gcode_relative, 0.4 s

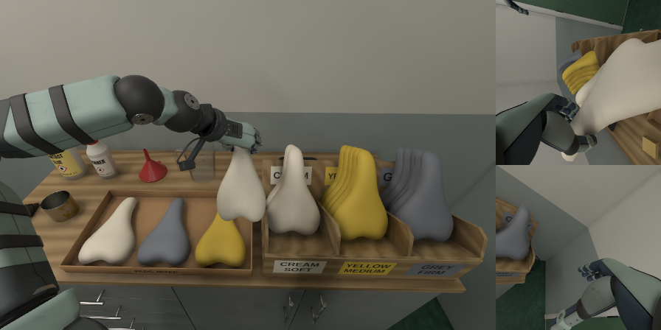R 446 -410 1341, 1 -1 -100, 91 -42 1, 81, tips 13 -10 103, 18 89 104, 3 90 105, -11 90 102. L 531 218 1216, 56 21 -80, -35 94 -1, 35, tips 12 -15 104, 18 -64 105, 4 -63 105, -10 -61 102. Base. Head 23 41. Camera 131 34 1548, 69 29 -66, 39 -92 0

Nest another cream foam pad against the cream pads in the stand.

T1 G91 G1 X0.0 Y-0.4 Z-0.1
T2 G91 G1 X28.2 Y-86.5 Z23.8 A5.5 B-12.0 C-0.6 S18.5
T2 M100 (ring) -0.3 1.6 -0.7
